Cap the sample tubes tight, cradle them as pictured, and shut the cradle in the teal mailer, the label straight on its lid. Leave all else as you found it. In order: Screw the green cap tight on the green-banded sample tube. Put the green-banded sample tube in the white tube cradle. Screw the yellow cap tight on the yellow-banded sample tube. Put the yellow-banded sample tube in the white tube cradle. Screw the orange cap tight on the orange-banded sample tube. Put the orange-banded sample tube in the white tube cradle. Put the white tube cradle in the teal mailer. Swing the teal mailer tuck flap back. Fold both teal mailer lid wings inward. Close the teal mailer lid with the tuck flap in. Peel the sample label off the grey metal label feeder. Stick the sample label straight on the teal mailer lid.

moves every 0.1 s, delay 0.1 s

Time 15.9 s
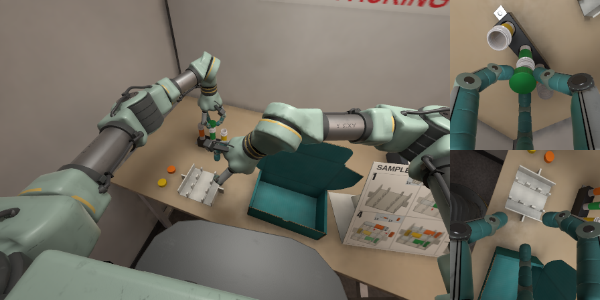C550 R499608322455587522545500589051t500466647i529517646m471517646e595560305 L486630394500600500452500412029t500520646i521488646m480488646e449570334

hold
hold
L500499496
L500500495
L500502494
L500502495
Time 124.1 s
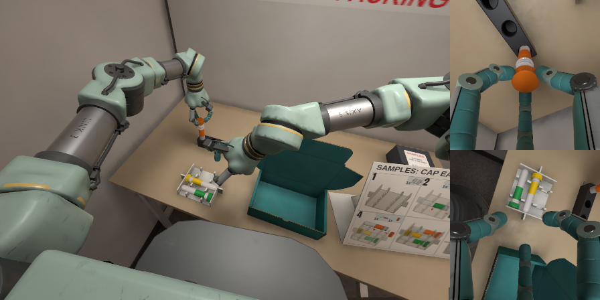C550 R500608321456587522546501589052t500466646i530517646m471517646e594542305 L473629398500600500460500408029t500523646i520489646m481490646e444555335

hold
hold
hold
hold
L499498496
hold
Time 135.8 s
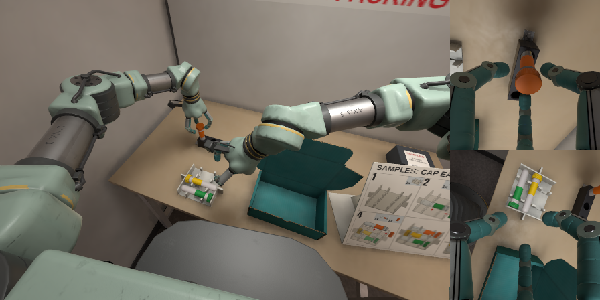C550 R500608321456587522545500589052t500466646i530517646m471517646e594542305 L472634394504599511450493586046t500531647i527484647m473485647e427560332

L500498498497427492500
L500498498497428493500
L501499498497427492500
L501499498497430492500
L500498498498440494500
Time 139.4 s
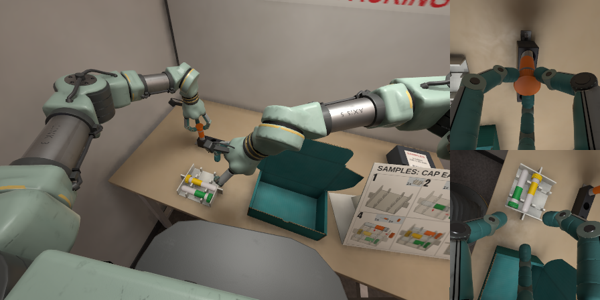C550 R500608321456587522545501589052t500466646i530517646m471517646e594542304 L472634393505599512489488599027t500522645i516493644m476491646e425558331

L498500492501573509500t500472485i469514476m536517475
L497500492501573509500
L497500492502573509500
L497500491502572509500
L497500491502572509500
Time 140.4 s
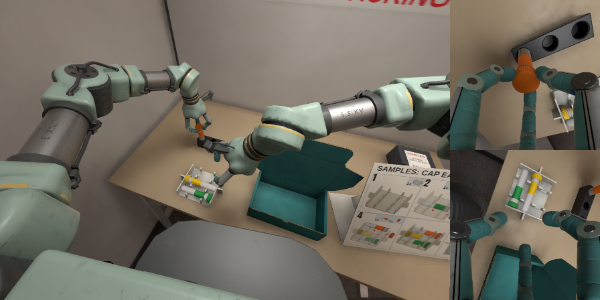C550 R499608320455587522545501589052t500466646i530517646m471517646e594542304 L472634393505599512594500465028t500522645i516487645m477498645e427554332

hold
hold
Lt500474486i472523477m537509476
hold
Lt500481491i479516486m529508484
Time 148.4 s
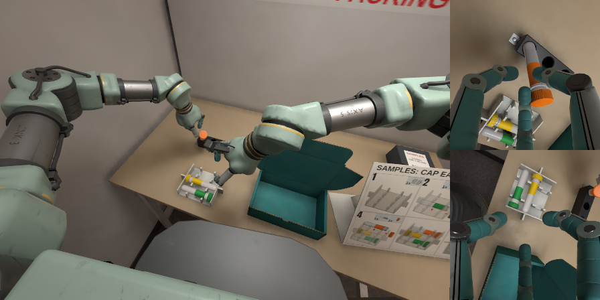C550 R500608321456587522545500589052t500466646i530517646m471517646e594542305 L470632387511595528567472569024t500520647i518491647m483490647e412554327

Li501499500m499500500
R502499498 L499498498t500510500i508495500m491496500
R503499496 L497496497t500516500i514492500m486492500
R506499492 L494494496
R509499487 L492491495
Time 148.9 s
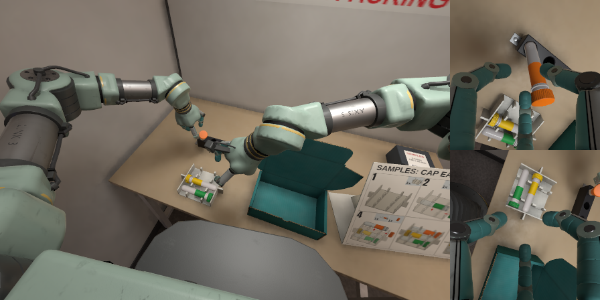C550 R500608321456587522545501589052t500466646i530517646m471517646e595542305 L469632387511595528567472569048t500533647i527484647m473484647e411554327

R513499484 L494487493
R516499481 L497483491
R516499482 L502481489502496501500
R514499482 L507483488504492501500
R511499486 L512489486507484501500
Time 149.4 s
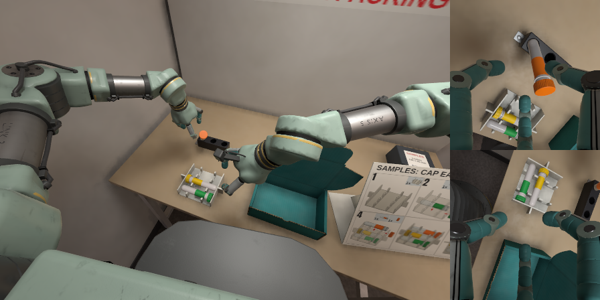C550 R506608315456587522545500589052t500466646i530517646m471517646e600542302 L467627384510595530566471570058t500537647i532481647m468481647e408551325

R508499490 L516494485510478501500
R505499494 L520499484513473500500
L522500483516471499500e528501512
L521501483517471497500e532504513
L520501484517472496500e532503512
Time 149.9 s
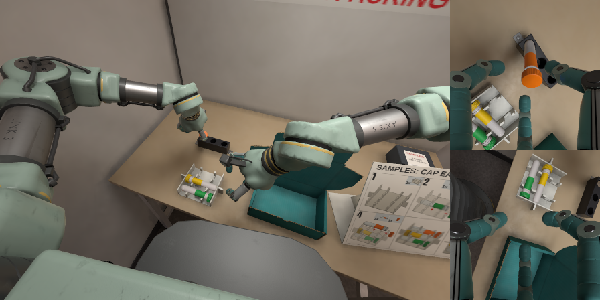C550 R508608312456587522545500589052t500466646i530517646m471517646e603542301 L474625379496588547539458582058t500537647i532481647m468481647e412549328

L516500487514478496500e528505510
L511501491510485497500
L506498495505491499500
L503498497
L501499498501499500500
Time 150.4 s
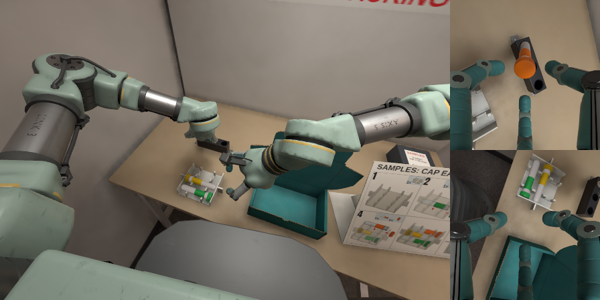C550 R508607312456587522545500589052t500466646i530517646m471517646e602542301 L479624375486580558515444581058t500537647i532481647m468481647e422549331

hold
hold
L499500499500500500500t500497500i497502500m503502500
L499502501t500496499i495503499m505503499
L499505503t500486496i482510494m518511494
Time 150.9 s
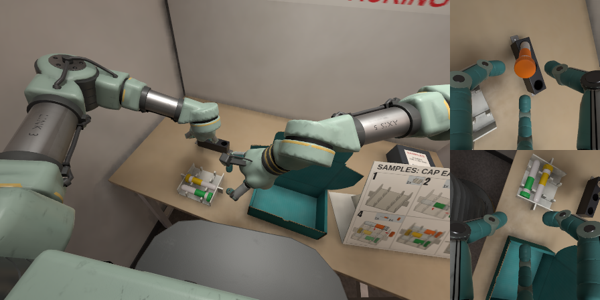C550 R508608312456587522545500589052t500466646i530517646m471517646e603542301 L479625375486580559515443581055t500536647i531482647m469482647e423549332

L498507505t500496500i495503499m505503499
L498509507t500487496i485509494m515509494
L498511508t500505502i507496503m493496503
L498512507m492495503
L498510507
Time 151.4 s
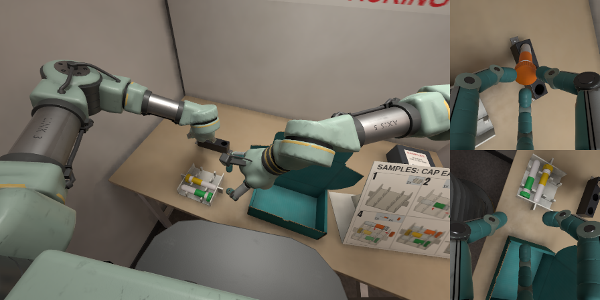C550 R508608312456587522545500589052t500466646i530517646m471517646e603542301 L478629378486580558515443581033t500527645i521488645m480488645e423552332

L499507505
L499504503
L500502501
hold
L500499499
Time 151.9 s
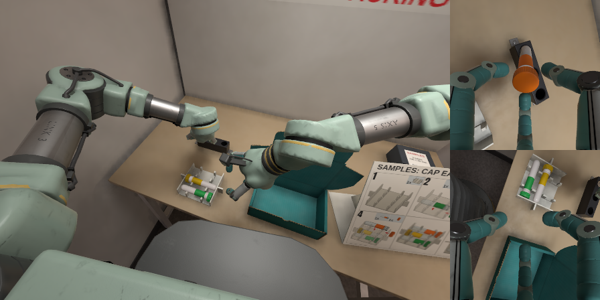C550 R508608312456587522545500589052t500466646i530517646m471517646e603542301 L478632380486580558515443581047t500532647i527484647m473484647e423555332

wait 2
Lt500495500i496503500m504503500
hold
Lt500495500i495503500m505503500
Lt500495500i495502500m505503500
Lt500495500i495502500m505502500
Lt500495500i495503500m505503500
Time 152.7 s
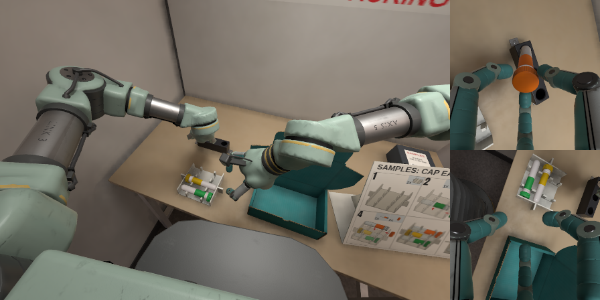C550 R508608312456587522545500589052t500466646i530517646m471517646e603542301 L478632380486580558515443581035t500526647i522487647m478487647e423555332

Lt500499499i499501499m502501499
Lt500494497i492505496m509505496
Lt500488495i485509492m515509492
Lt500485493i480511489m519512489
Li481511490
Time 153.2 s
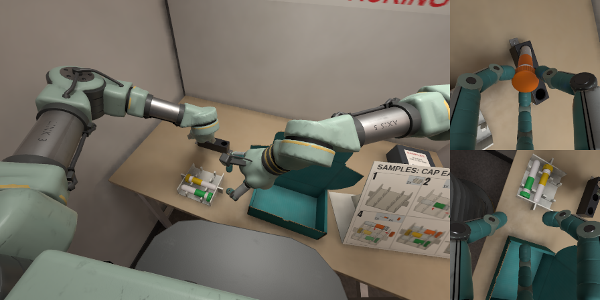C550 R508608312456587522545500589052t500466646i530517646m471517646e603542301 L478632381486580558515443581029t500523646i520489646m481489646e423555332

hold
Lt500486494i482511491
Lm518511491
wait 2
L499497501498500499500
L498495503495500498500
L495492508490501497500
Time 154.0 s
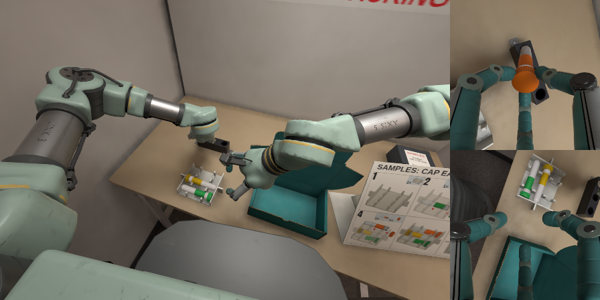C550 R508608312456587522545500589052t500466646i530517646m471517646e603542301 L477632381487581557515445582028t500523646i519489646m481489646e423555332

L494490513486501495500
L492489516483502494500
L492489518482502493500
L492490518482502493500
L493492519482502493500
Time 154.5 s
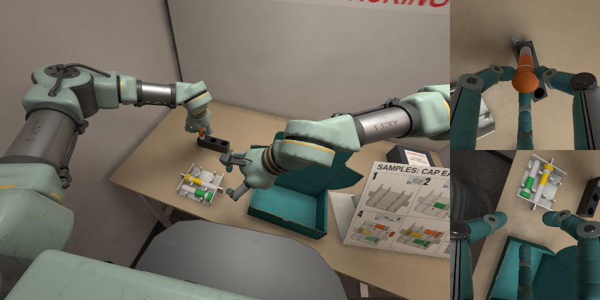C550 R508608312456587522545500589052t500466646i530517646m471517646e603542301 L475629387494592539513462592028t500523646i519489646m481489646e420554331

L494495518482502493500
L494497516484501493500
L495497513487501495500
L497498508492501496500
L499498504496501498500
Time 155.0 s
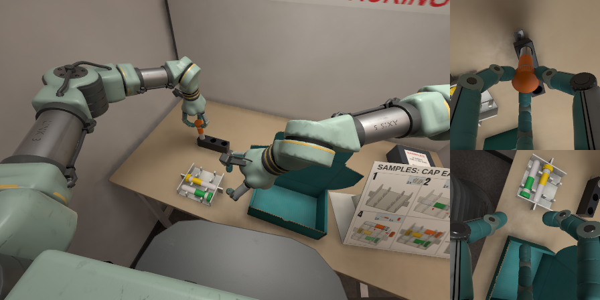C550 R508608311456587522545500589052t500466646i530517646m471517646e603542300 L472628394504599515513485598028t500523646i519489646m481489646e425555332

hold
hold
hold
L498501494505500499500t500483492i480513488m521514487
L496503489509500497500t500476488i472518481m528518480
L494506483513500495500t500475487i471518480m529519479
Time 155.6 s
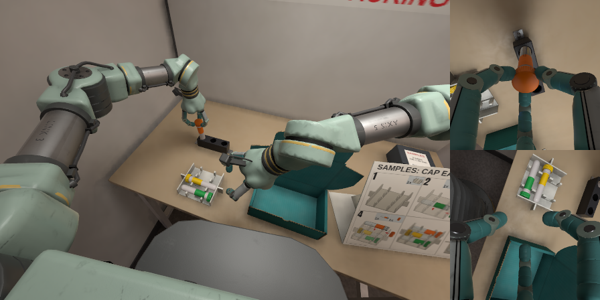C550 R508608311456587522545500589052t500466646i530517646m471517646e603542301 L472628394505599514513485598028t500523646i519489646m481489646e424555332

L494506482513500495500i470518479m530519479
L496505486509500496500t500474486
L499503491504501498500
L500503494501508501500
L500504495501516505500
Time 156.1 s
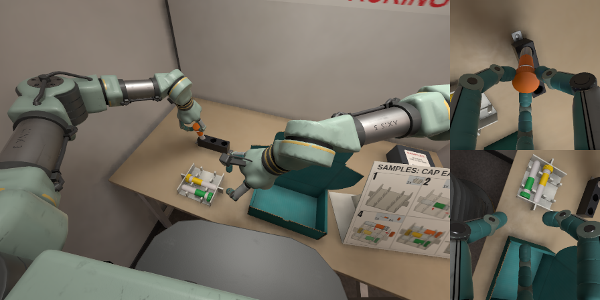C550 R508607312456587522545500589052t500466646i530517646m471517646e603542301 L470630389511595529512469594027t500523646i518489646m481490646e412558327

L500505495502525508500i472519480
L499506494503530510500
L498506494502531510500i475520481m533515478
L498506495502528509500t500474486i478521482
L499506496500519507500i480522483m536511478
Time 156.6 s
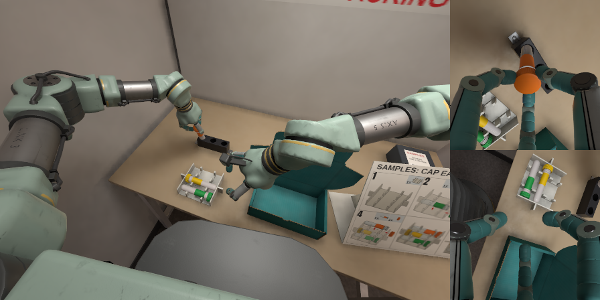C550 R508608312456587522545500589052t500466646i530517646m471517646e603542301 L470631389511595530544468584028t500524646i514488644m477494646e411556327

Lt500473486m538510478
Lt500471484i480523482m541510474
Li479524481m542510473
L497506496t499471484i479524481
Lt499471484i479524481m542510473
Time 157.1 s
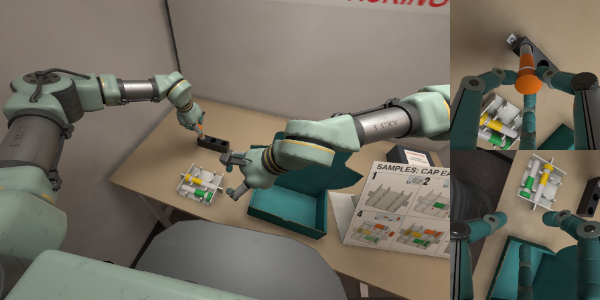C550 R508608312455587522545500589052t500466646i530517646m471517646e602542301 L470631389512595530558469575027t500523646i513489644m476494646e411555328

hold
L498506496499501501500t499471484i474523479m540514472
L498505497t499470484i469521477m537517473
Lt499470483i468521476
Lt499470483m536518473
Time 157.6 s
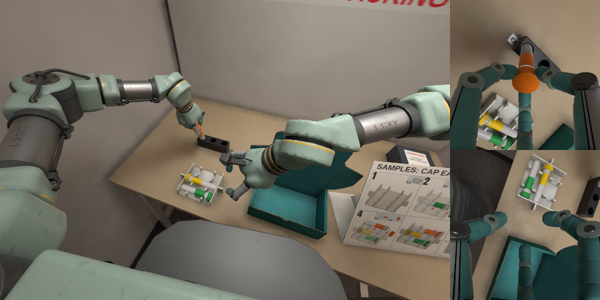C550 R508608312456587522545500589052t500466646i530517646m471517646e603542301 L470631388512595530558469575027t500523645i520492645m482489646e411556328

L498505497498503502500t499470483i467520476
L498506497499509504500
L498506496500514505500
L499506496501518506500e506497503
L499506496500516506500e507496503
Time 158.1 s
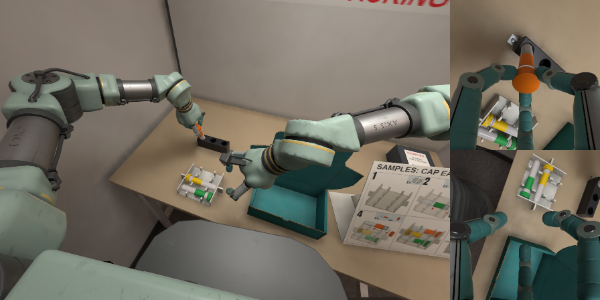C550 R508608312456587522545500589052t500466646i530517646m471517646e603542301 L470631388511595530565470570027t500523645i519491645m481490646e411555327

L499506496499511505500e507499503
hold
Lt499470483i471522477m539516472
L498506496
hold
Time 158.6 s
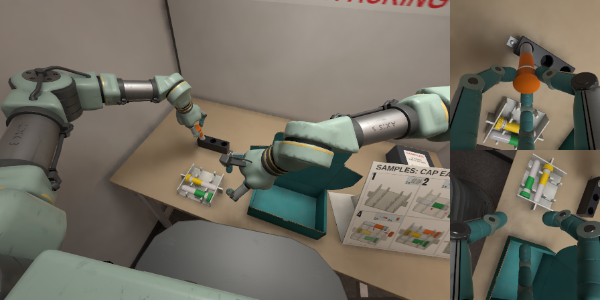C550 R508608312455587522545501589052t500466646i530517646m471517646e602542301 L470631388511595530575472560027t500523645i517490645m480491646e411554328

hold
L497507495499502501500
L497507494499504502500
L496508493499510504500
L497508494500515506500
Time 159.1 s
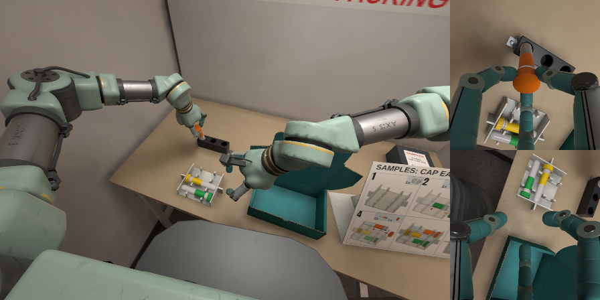C550 R508608312455587522545500589052t500466646i530517646m471517646e602542301 L470631388512594531576472559027t500523645i518491645m480491646e411554327

L497508494500517506500t499470484i471521478m539515472
L497507494500515506500t499470483i472522478m540514471
L497508494499511504500
L497508494498506503500
hold
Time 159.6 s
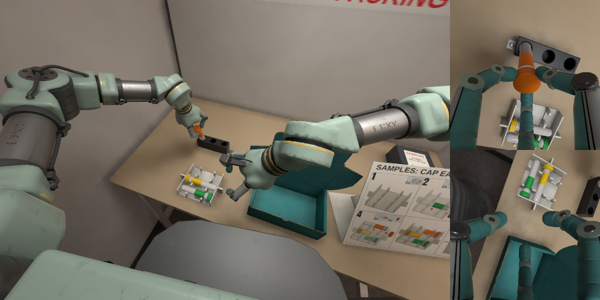C550 R508608312455587522545500589052t500466646i530517646m471517646e602542301 L470631388512594531587475543027t500523645i517491645m480492646e410553327

hold
hold
hold
Lt499470483
Lt499470483
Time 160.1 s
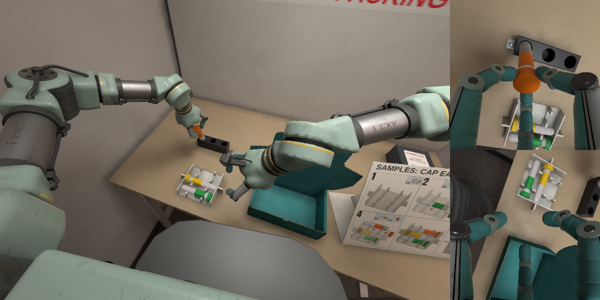C550 R508608312455587522545500589052t500466646i530517646m471517646e602542301 L470631387512594531587475542027t500523645i518491645m480491646e410553327

Lt499470483
Lt499470483
Lt499470483m539516470
Lt499470483
Lt499470483
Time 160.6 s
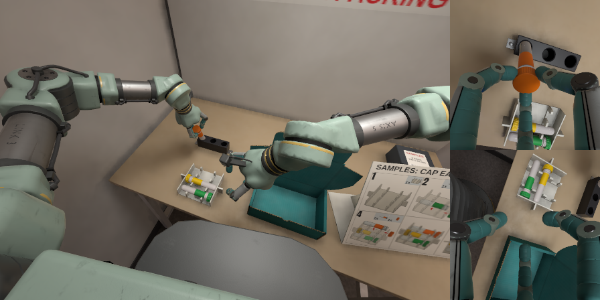C550 R508608312455587522545500589052t500466646i530517646m471517646e602542301 L470632387512594531588475541027t500523645i519492645m481490646e410553328

Lt499470483i469520478
Lt499470483
L497507497t499470483i468519478m537518470
Lt499470483
L498506499498499501500t499470484m536519471
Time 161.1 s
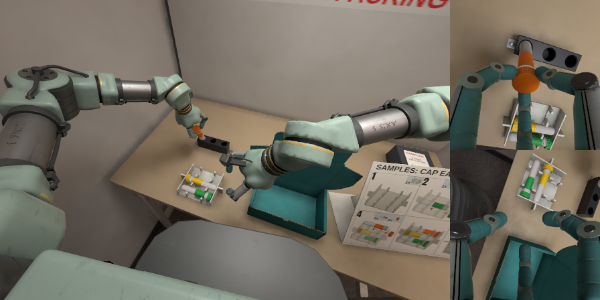C550 R508608312456587522545500589052t500466646i530517646m471517646e603542301 L470632387512594531588475541027t500522645i520492645m482489646e410553328

L500504502497495500500t499470484i467518478
L502502506497490498500t499470483
L503500511496486497500t499471484
L504499511496478494500t499471484i466517477m535522470
L504499509495469491500
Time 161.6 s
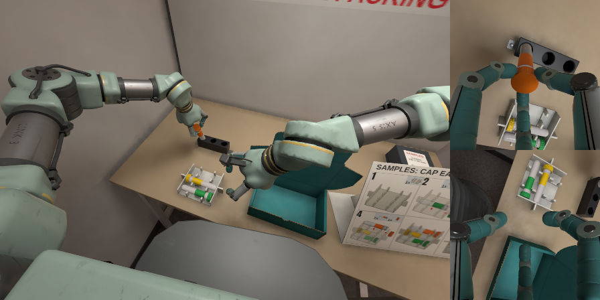C550 R508608312456587522545500589052t500466646i530517646m471517646e603542301 L470631389511595530583474550027t500521645i522493646m484486645e412553328

L503498504494458487500t499472484i462514476m531524473
L502497501494449484500
L501497498494449484500t499476488i466510482m522522482
L500498496495454486500t499477489i468508484m520522484
L500500495496467490500t500474487i465510481m523524481
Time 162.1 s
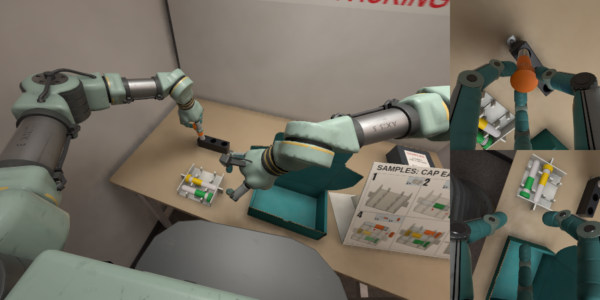C550 R508608311456587522545500589052t500466646i530517646m471517646e603542301 L471631391511595529535469589028t500522645i524493646m488486644e414557328

L499501494498481494500t500473485i464511479m525523479
L499501495500494498500i466511480m525522479
L499501495501502500500i466513479m527523477
L499503495501511503500i467513480m527522478
L499506494502521506500
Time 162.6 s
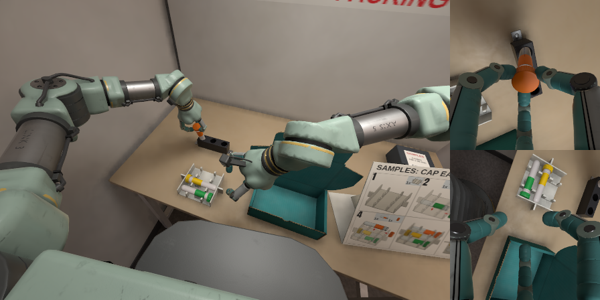C550 R508608312456587522545500589052t500466646i530517646m471517646e603542301 L471631390511595529506470595027t500523646i520490646m483489645e412558328

L499507493503530509500
L499509493504535511500
L499509494503533511500i473516482m533518477
L499509494502528509500t500471484i475517482m537515475
L499508494500519507500i478519483m540513474
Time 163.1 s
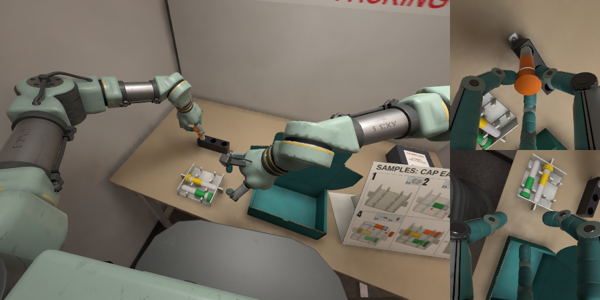C550 R508608312456587522545500589052t500466646i530517646m471517646e603542301 L470632390511595530544468584028t500523646i512488644m475496645e411557328

Li481520484m542511474
Lt499471484i482522485m542509475
Li476521479m540511476
hold
Lt500469483i474521477m540511474
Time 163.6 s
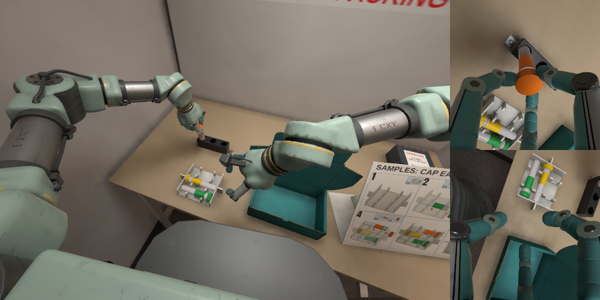C550 R508608312455587522545501589052t500466646i530517646m471517646e602542301 L471632390512595531558469575028t500525646i511488644m475498645e411556327

Lt500467482m541510473
L496507493497495499500t500471486i478518483m537508479e504502502
L497503495496486497500t500474488i481516486m534506483
L497499496495478494500t500476489i484514488m531504485
L499495500496474493500t500478491i485514489m529505487
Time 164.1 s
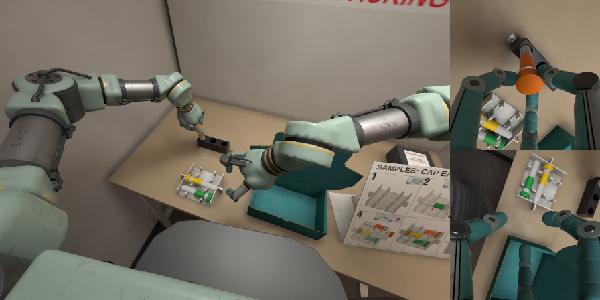C550 R508608311456587522545500589052t500466646i530517646m471517646e602542301 L471631389511595530551469580028t500526646i512489644m476497646e411555328

L500494501497478494500t500480492i484512490m527506487
Lt500482493i483510490m524509488
L500496499499495499500t500483493i482509489m522511488
Lt500487495i484507492m518510491
Lt500489496i488505494m515508493
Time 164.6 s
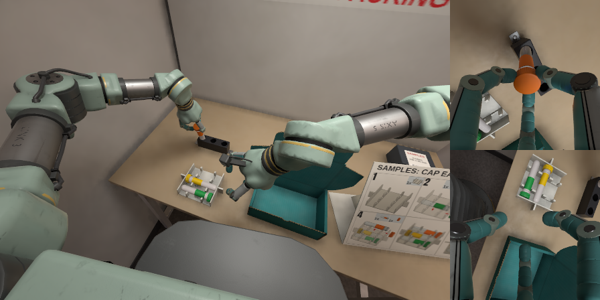C550 R508608311456587522545500589052t500466646i530517646m471517646e603542301 L471630389511595529529469591029t500524646i515488645m477494646e412556328

Lt500490496i487506493m515508493
Li487506493
Li486506493m516509492
hold
hold
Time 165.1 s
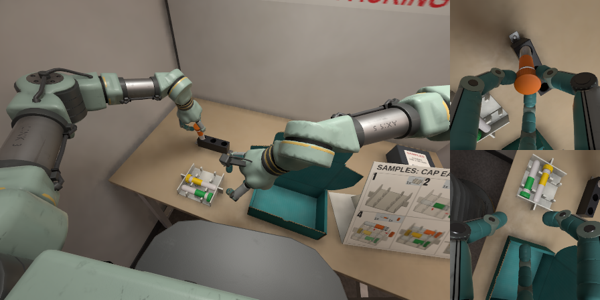C550 R508608312456587522545500589052t500466646i530517646m471517646e603542301 L471630390511595529529469591029t500524646i514487645m476495646e412556328

Lt500489496i487507493m518509492
hold
L501498501499498500500t501488496i486508492m519509491
L503497506493494501500m520509491
L505494512487489502500
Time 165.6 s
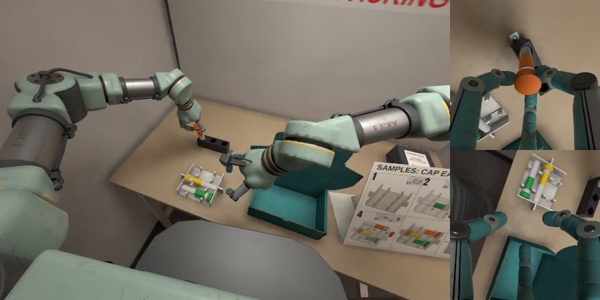C550 R508608312456587522545500589052t500466646i530517646m471517646e603542301 L471630390511595528528470591030t500524647i513486644m475496646e413556328

L507490516483486504500t501487495m521509490
L508485517481487505500i486509492
L507475510483494505500
L505465501486501503500
L500460483489501497500
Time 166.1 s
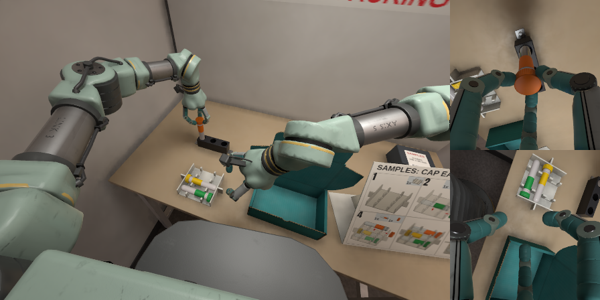C550 R508608311456587522545501589052t500466646i530517646m471517646e602542300 L473625395503600505514495599029t500524647i512486644m475497646e431553333

L496463468490496490500
L497472459488492482500
L501482457485492475500t501486494i486511490m523508489
L507491455479493466500
L512496451475494459500
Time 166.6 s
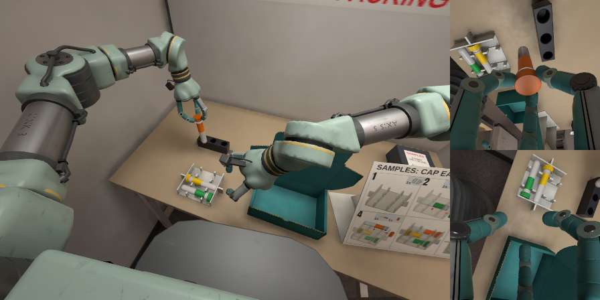C550 R508608312456587522545500589052t500466646i530517646m471517646e603542301 L474613382524596488510510599029t500524647i511486644m474497646e422548331

R501499502 L514497450473494456500
R500498504 L514497452474494457500i487511492
R498498510 L510496461478495466500
R497497517 L507497472484497476500
R497497523 L505498483491499486500
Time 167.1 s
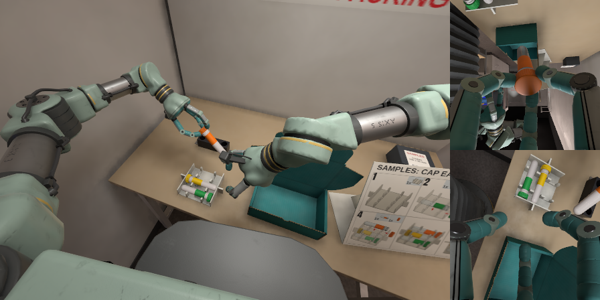C550 R508608314456587522545500589052t500466646i530517646m471517646e603542301 L480610363572559463516538591029t500524647i511485643m474497646e405566323

R497496528
R496496529
R495496530 Lm524507489
R495496529
R495496529
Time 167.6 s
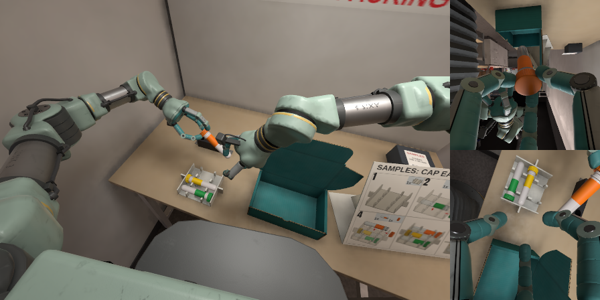C550 R506607326456587522545501589052t500466646i530517646m471517646e600541302 L481610360577550461519541589029t500524647i511485643m474497646e403570321

R496496529
R496496530
R496497530
R495497529
R496497528
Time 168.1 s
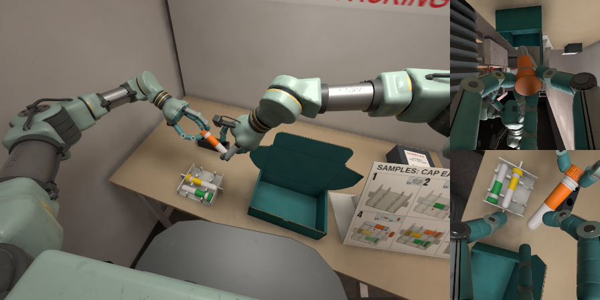C550 R503606340456587522545501589052t500466646i530517646m471517646e596541304 L481610360577550461519541589029t500524647i511485643m474497646e403570321

R496496525 Li488512492m524506489
R498496520
R498497513
R499498507
hold
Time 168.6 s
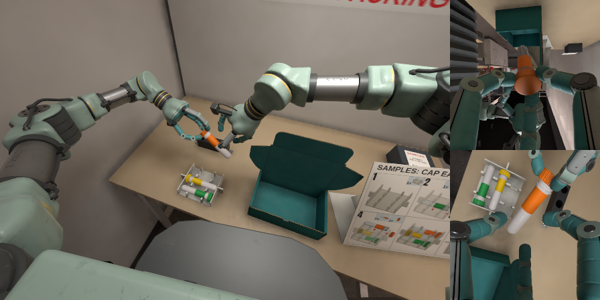C550 R502605349456587522545501589052t500466646i530517646m471517646e591542307 L481610360577550461519541589029t500524647i512486644m475496646e403570321

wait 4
L501498498
L501498497
hold
Lt500487495i486510492m524508489
hold
hold
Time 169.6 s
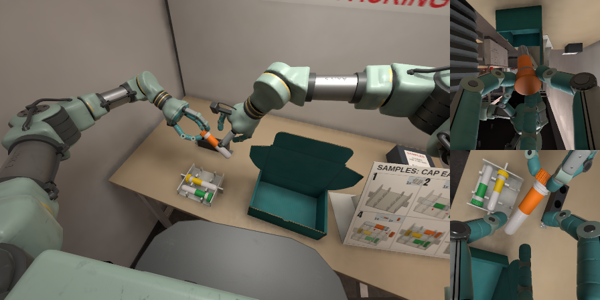C550 R502605350456587522545501589052t500466646i530517646m471517646e591542307 L481610360577550461519541589029t500524647i512486644m475496646e403570321

hold
R498505501500502501500t500501500i499500500m501499500
R495511503500503503500t500505499i493497498m507496498
R492519506499505504500t500501500i498499500m502499500
R490523508499505504500t500506499i492496498m507496498
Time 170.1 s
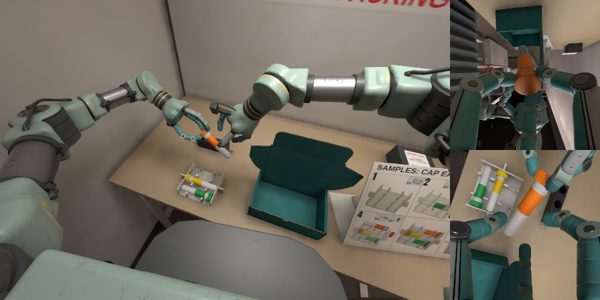C550 R501606351455586523546501589048t500467646i528516646m473516646e590544307 L481610360577550461519541589029t500524647i512486644m475496646e403570321

R489523508t500499501i502501501m498501501
R489522505500502501500
R491516503
R494511501t500499500
R497505500 Lm524509488
